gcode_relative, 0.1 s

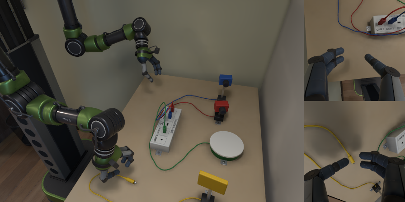R 513 -260 57, 16 31 -94, 43 83 35, 22, tips 0 -20 129, 12 19 130, -12 19 130. L 476 217 137, 42 -7 -90, -16 -99 0, 50, tips 0 34 146, 12 -33 147, -12 -33 147. Base. Camera 778 -610 705, -28 72 -64, 94 32 -5

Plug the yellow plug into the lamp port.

T1 G91 G1 X4.2 Y-2.6 Z-2.0 A-2.8 B1.1 C2.7 S23.1
T2 G91 G1 X0.0 Y0.0 Z0.0 A0.0 B0.0 C0.0 S50.1
